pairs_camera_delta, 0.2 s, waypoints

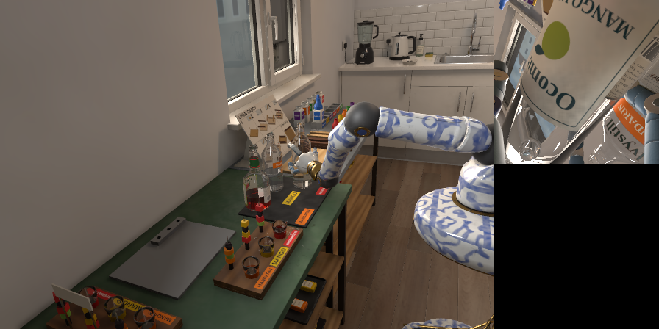R 198 -42 1476, -33 -36 87, -94 22 -26, 103, tips 0 -89 144, 39 23 147, -39 22 146. Base. Camera 707, -9 -92 -39

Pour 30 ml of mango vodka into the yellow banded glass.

position x=+2 y=-2 z=+2 rotation rx=+0.5 ry=+0.0 rz=-0.2 grip=-1 thumb thumb_x=+0 thumb_y=+0 thumb_z=+0 index index_x=+0 index_y=+0 index_z=+0 middle middle_x=+0 middle_y=+0 middle_z=+0
